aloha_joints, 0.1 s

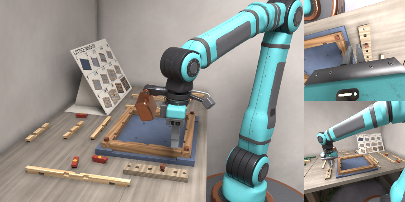R joints -47 -13 120 0 73 53, 372 329 886, 0 0 -100, 11 99 0, 12. Camera 398 1089 1264, 5 -95 -32, -100 -7 4
[-0.815, -0.220, 2.093, -0.003, 1.269, 0.923, 0.11]

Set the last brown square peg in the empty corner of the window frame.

[-0.824, -0.137, 2.039, -0.002, 1.238, 0.933, 0.25]
